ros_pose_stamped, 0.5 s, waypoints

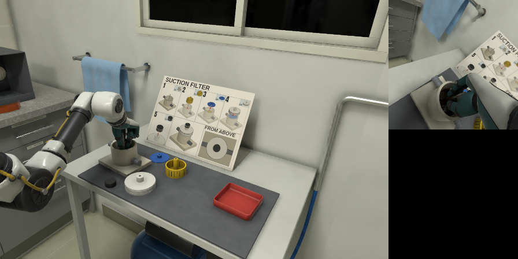R 571 -241 87, 0 0 -100, 100 0 0, 7, tips 15 36 124, 24 59 126, 6 58 125, -10 40 64, -21 39 58. Base. Camera -234 -650 568, 89 17 -42, 20 -98 4
pose: {position: {x: 0.5707, y: -0.2413, z: 0.0875}, orientation: {x: 0.707, y: 0.707, z: 0.000, w: 0.000}}
gripper: {position: 0.0071}
thumb: {thumb_x: 0.0150, thumb_y: 0.0363, thumb_z: 0.1244}
index: {index_x: 0.0238, index_y: 0.0585, index_z: 0.1256}
middle: {middle_x: 0.0060, middle_y: 0.0582, middle_z: 0.1251}
ring: {ring_x: -0.0097, ring_y: 0.0402, ring_z: 0.0636}
little: {little_x: -0.0209, little_y: 0.0388, little_z: 0.0576}
base: {forward: 0.0000, left: 0.0000, turn_left: 0.000}

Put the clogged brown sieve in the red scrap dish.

pose: {position: {x: 0.5706, y: -0.2409, z: 0.1395}, orientation: {x: 0.707, y: 0.707, z: 0.000, w: 0.000}}
gripper: {position: 0.0000}
thumb: {thumb_x: 0.0158, thumb_y: 0.0451, thumb_z: 0.1220}
index: {index_x: 0.0227, index_y: 0.0524, index_z: 0.1235}
middle: {middle_x: 0.0060, middle_y: 0.0541, middle_z: 0.1231}
ring: {ring_x: -0.0097, ring_y: 0.0400, ring_z: 0.0594}
little: {little_x: -0.0202, little_y: 0.0394, little_z: 0.0533}
